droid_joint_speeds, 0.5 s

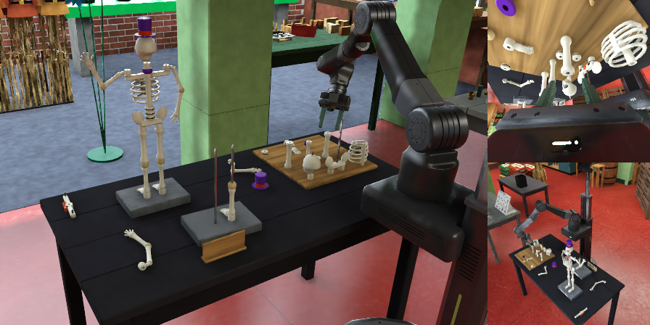R joints 18 66 53 22 91 -147, 590 -142 142, -34 51 -79, -83 -56 0, 51. Torso joints 524. Base. Camera -631 1096 814, 74 -52 -44, -56 -83 3

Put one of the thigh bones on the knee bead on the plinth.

[0.00, 0.10, -0.02, 0.00, -0.08, -0.04, 0.53, 0.000, 0.000, 0.000, 0.000]
